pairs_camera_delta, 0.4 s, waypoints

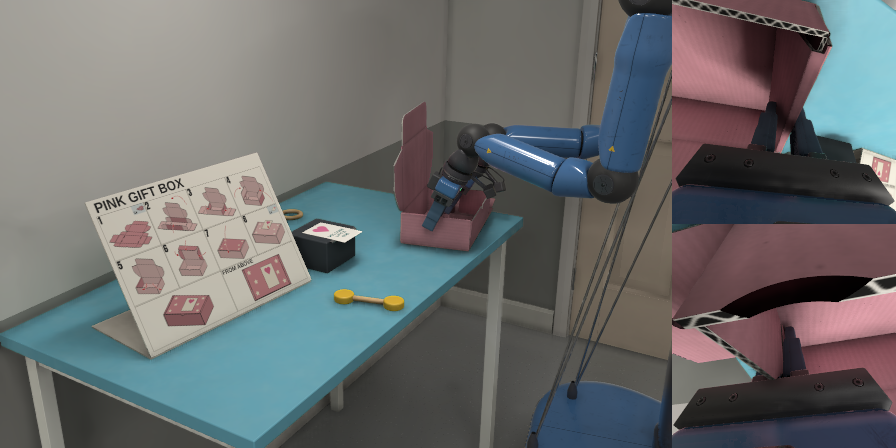R 297 -45 2020, -43 77 47, -37 32 -87, 7. L 225 -4 1793, -37 82 44, -36 31 -88, 22. Base. Camera 697, -2 -94 -35

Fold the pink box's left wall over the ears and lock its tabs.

R: position x=+1 y=+7 z=+1 rotation rx=+0.6 ry=-0.1 rz=-0.6 grip=-7 | L: position x=+0 y=+0 z=+4 rotation rx=+0.1 ry=+0.1 rz=-0.1 grip=+10 | base forward=+0 left=+0 turn_left=+0.0
